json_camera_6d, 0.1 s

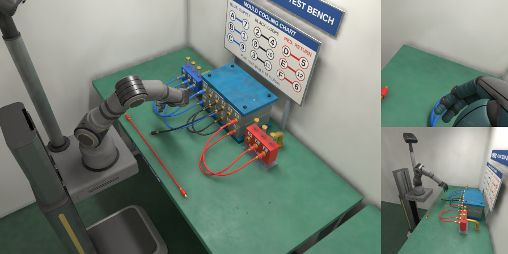R -143 -89 1540, -40 61 68, -18 -78 59, 27, tips 12 19 105, 20 59 105, 5 59 105. Base. Camera 1190, 0 -69 -72
{"arm": {"position": [-0.143, -0.089, 1.540], "rotation": [-0.897, -0.113, -0.428, -0.184, -0.784, 0.592], "gripper": 0.027, "thumb": [0.012, 0.019, 0.105], "index": [0.020, 0.059, 0.105], "middle": [0.005, 0.059, 0.105]}, "base": [0.000, 0.000, 0.000]}

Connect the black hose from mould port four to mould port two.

{"arm": {"position": [-0.142, -0.088, 1.539], "rotation": [-0.896, -0.113, -0.429, -0.184, -0.785, 0.591], "gripper": 0.027, "thumb": [0.013, 0.019, 0.105], "index": [0.020, 0.059, 0.105], "middle": [0.005, 0.059, 0.105]}, "base": [0.001, -0.033, 0.000]}
